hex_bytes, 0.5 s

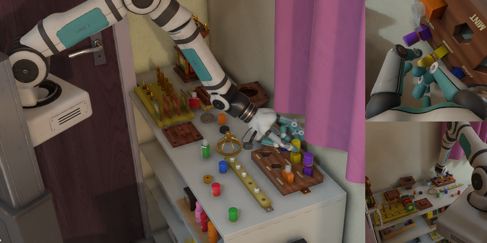R 246 1029 1384, 77 58 -26, 13 25 96, 30, tips 0 -26 147, -21 7 87, -9 -14 112, -15 21 146, -39 -13 146. Base. Camera 1115, -4 55 83, 100 8 0

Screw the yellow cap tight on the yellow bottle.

8027E981A40A643523CC7800800800800800800800800800800800800800800800800800800
